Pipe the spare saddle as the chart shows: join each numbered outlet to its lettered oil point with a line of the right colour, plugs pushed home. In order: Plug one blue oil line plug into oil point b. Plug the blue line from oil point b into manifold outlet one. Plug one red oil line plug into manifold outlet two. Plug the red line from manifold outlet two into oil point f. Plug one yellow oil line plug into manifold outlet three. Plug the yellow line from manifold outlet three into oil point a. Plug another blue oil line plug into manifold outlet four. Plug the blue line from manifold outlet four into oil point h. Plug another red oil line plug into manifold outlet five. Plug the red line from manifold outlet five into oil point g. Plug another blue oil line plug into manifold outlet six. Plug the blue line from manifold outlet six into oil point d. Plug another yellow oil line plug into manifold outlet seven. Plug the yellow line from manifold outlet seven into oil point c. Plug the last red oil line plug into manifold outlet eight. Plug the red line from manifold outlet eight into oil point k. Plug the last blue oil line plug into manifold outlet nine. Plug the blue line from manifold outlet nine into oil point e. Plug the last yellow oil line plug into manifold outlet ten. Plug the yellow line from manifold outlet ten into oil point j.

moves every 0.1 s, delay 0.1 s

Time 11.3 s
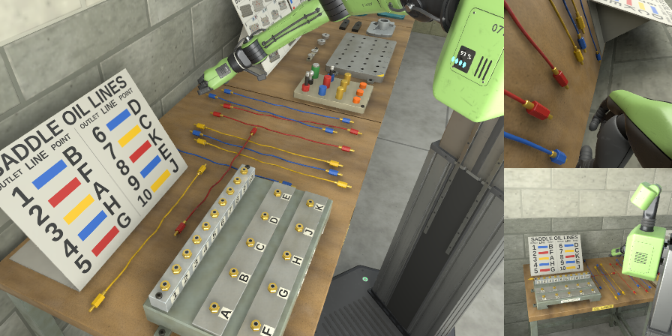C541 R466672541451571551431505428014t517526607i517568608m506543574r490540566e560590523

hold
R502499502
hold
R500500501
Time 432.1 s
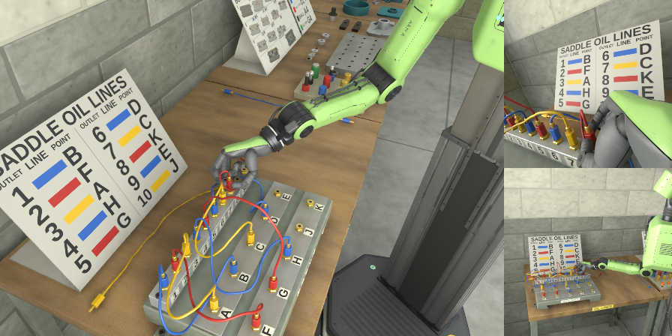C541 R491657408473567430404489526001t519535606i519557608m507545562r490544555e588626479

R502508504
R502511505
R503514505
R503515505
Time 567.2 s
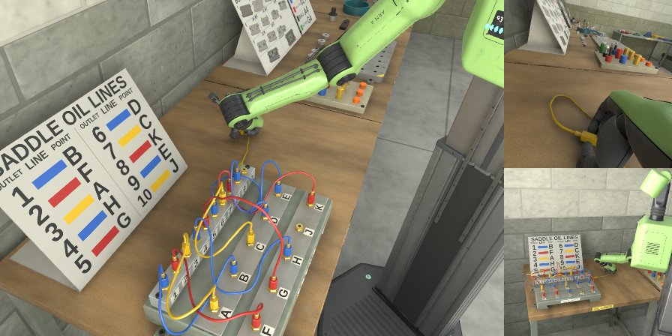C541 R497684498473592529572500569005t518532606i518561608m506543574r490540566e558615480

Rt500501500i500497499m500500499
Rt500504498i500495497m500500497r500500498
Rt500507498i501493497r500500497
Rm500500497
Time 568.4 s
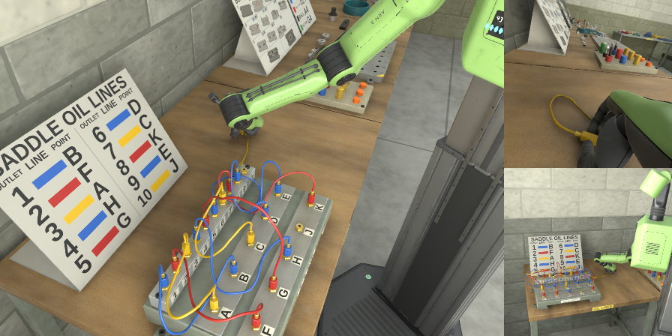C541 R497684498473592529572499569003t518534606i518559608m506543566r490541558e558615480

R499477504504499499500m500501498r500501498
R497478505502491500500t501504499i501495498
R495487505499481501500t501502500i501497499m500501499r500501500
R496494505498475500500t500502499m500500501r500500502
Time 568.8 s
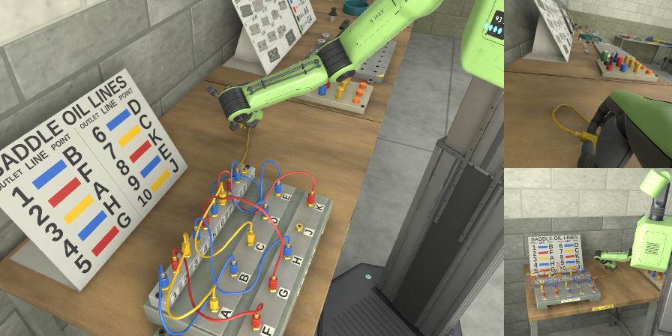C541 R496677500472591530568497573003t517534606i518559608m506544563r490542556e559614484

R498497503498473500500m500500502
R499498501499472499500m500500503r500500502
R499498500499472499500
R499498499500472499500
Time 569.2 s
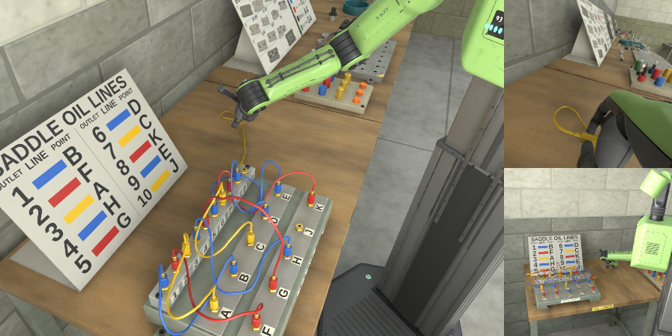C541 R494675500463592515535499594003t518533606i519559608m506544565r490542558e568611496

R500498498500472498500
R501498496501472498500
R502498496501472498500
R503499495501472497500
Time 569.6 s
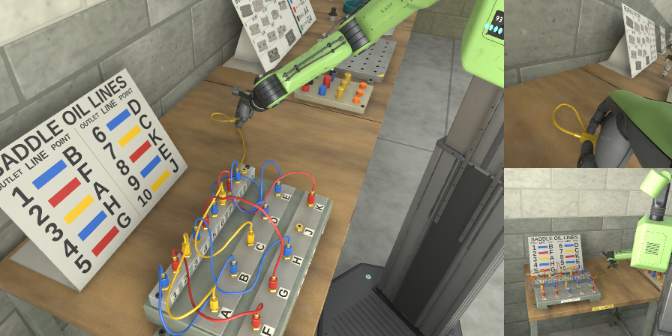C541 R494674499463593500494498600003t518533606i519559608m506545566r490542559e575605506

R504499494502472497500
R505499494502473497500
R505499494502473497500
R506499493502473497500
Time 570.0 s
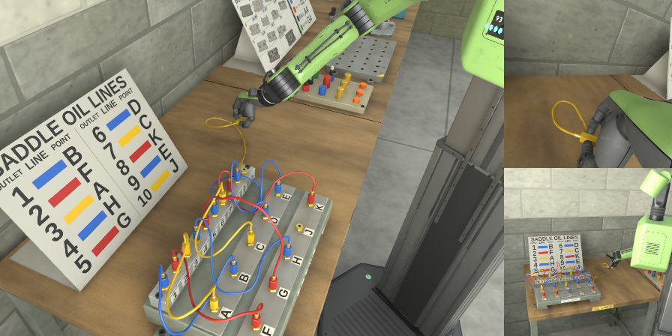C541 R496674497470595488454496589003t518533606i519559608m506545566r490542559e578595516

R507500493502473496500
R509500493502472496500
R509500494502472496500
R510499494501473496500
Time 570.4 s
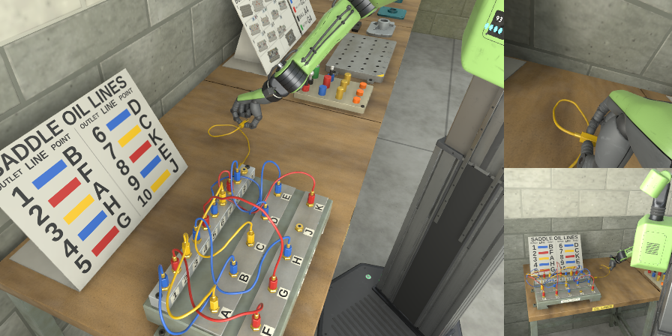C541 R499674493482597481422498563003t518533606i519559608m506545566r490542559e577585522

R511499493501473496500
R512500493501473496500
R513500494501473496500
R515499495500472496500
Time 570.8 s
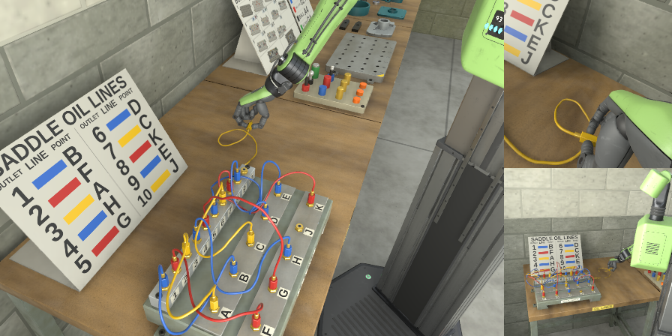C541 R504674490496598479404502527003t518533606i519559608m506545566r490542559e572575526

R517499495500472495500
R519499496499473496500
R522500498498474496500
R528503501497476497500
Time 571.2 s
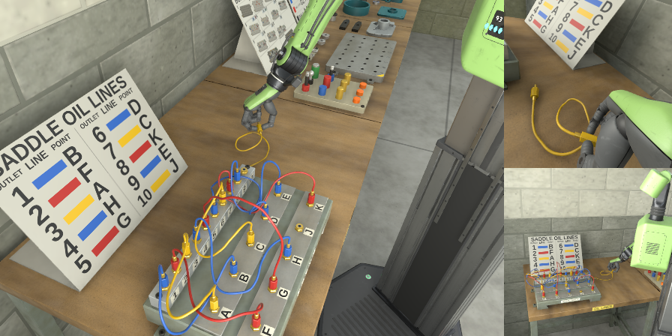C541 R512674488511597480401508486003t518533606i519559608m506545566r490542559e567567527

R532505505496479498500
R529508508496487499500
R524511510498495501500
R514511507499500503500
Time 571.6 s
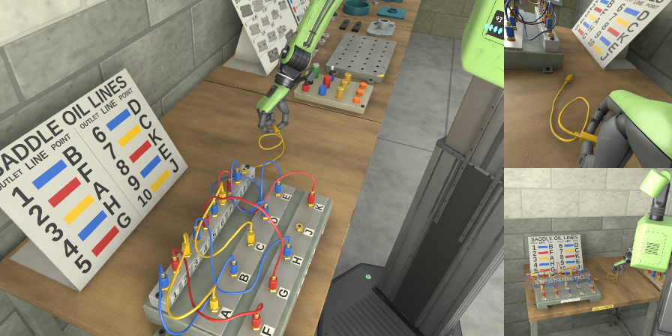C541 R524676490519596480410509457003t518533606i519559608m506545566r490542559e569566528

R504510503500502504500
R500510500501503505500
R500511499501503505500
R500510499501502504500
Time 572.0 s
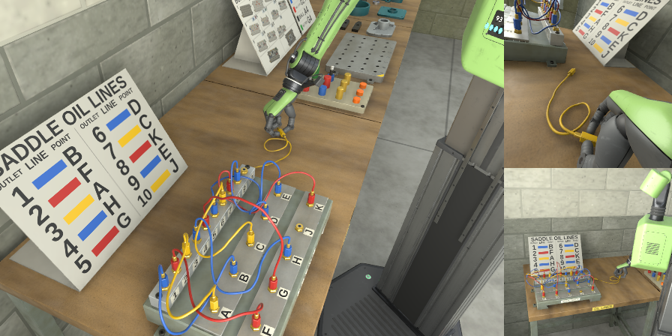C541 R528681492513597480409504459003t518533606i519559608m506545566r490542559e578572528

R501508499501502503500
R500505499501501502500
hold
Rt501503500i500495498
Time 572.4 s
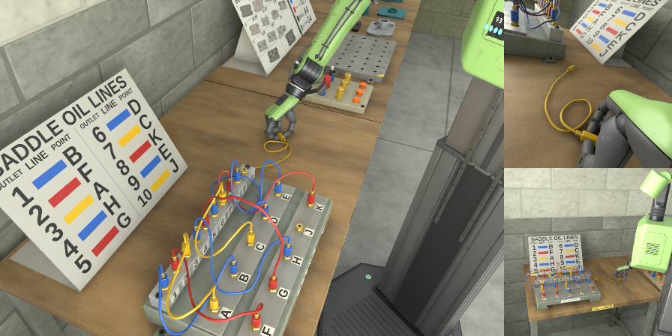C541 R528684492508598481408500461003t518534605i519559608m506545566r490542559e582577527

Rm500500499r500500499
R500501500501500501500t501504500i500494498m500500498r500500498
R501501499504496502500t501503500m500500497
R501501499508492503500i501495498
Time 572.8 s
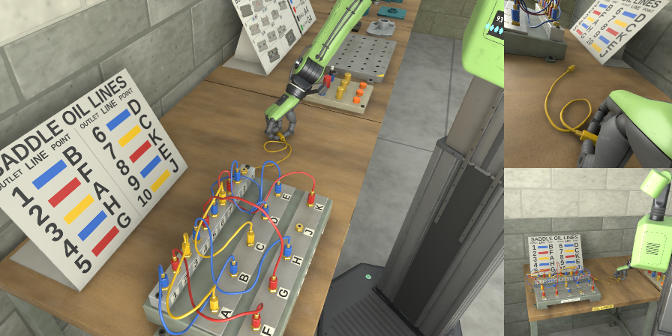C541 R528684492507598482408499460003t518534605i518559608m506545565r490542557e583577527

R501501499511487505500t501502500m500500499
R501501498513483507500i501496498m500500501r500500501
R501501498513480508500m500500502
R501501499512478509500t499502500r500500502
